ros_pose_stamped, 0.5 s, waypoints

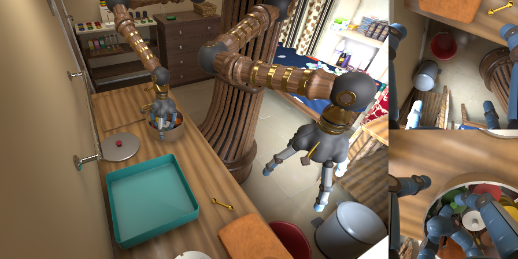R 597 33 65, 11 9 -99, -74 -66 -14, 19, tips 0 -64 179, 17 0 180, 0 -26 113, -12 0 179. L 557 676 281, -1 0 -100, 70 -71 0, 195, tips 0 110 179, 110 0 179, 0 -110 179, -110 0 179. Base. Camera 1066 709 798, -53 -52 -67, -71 71 1
right_pose: {position: {x: 0.5971, y: 0.0333, z: 0.0653}, orientation: {x: -0.910, y: 0.408, z: -0.029, w: 0.064}}
right_gripper: {position: 0.0190}
right_thumb: {thumb_x: 0.0000, thumb_y: -0.0644, thumb_z: 0.1792}
right_index: {index_x: 0.0169, index_y: 0.0000, index_z: 0.1802}
right_middle: {middle_x: 0.0000, middle_y: -0.0258, middle_z: 0.1131}
right_ring: {ring_x: -0.0123, ring_y: 0.0000, ring_z: 0.1795}
left_pose: {position: {x: 0.5569, y: 0.6757, z: 0.2814}, orientation: {x: -0.925, y: -0.381, z: 0.002, w: 0.001}}
left_gripper: {position: 0.1954}
left_thumb: {thumb_x: 0.0000, thumb_y: 0.1097, thumb_z: 0.1789}
left_index: {index_x: 0.1098, index_y: 0.0000, index_z: 0.1788}
left_middle: {middle_x: 0.0000, middle_y: -0.1098, middle_z: 0.1788}
left_ring: {ring_x: -0.1098, ring_y: 0.0000, ring_z: 0.1788}
base: {forward: 0.0000, left: 0.0000, turn_left: 0.000}

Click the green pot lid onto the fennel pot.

right_pose: {position: {x: 0.5981, y: 0.0314, z: 0.0640}, orientation: {x: -0.910, y: 0.409, z: -0.030, w: 0.063}}
right_gripper: {position: 0.0191}
right_thumb: {thumb_x: 0.0000, thumb_y: -0.0645, thumb_z: 0.1792}
right_index: {index_x: 0.0109, index_y: -0.0005, index_z: 0.1761}
right_middle: {middle_x: 0.0000, middle_y: -0.0257, middle_z: 0.1131}
right_ring: {ring_x: -0.0209, ring_y: -0.0014, ring_z: 0.1804}
left_pose: {position: {x: 0.5571, y: 0.6755, z: 0.2822}, orientation: {x: -0.925, y: -0.380, z: 0.002, w: 0.001}}
base: {forward: 0.0001, left: 0.0000, turn_left: 0.000}
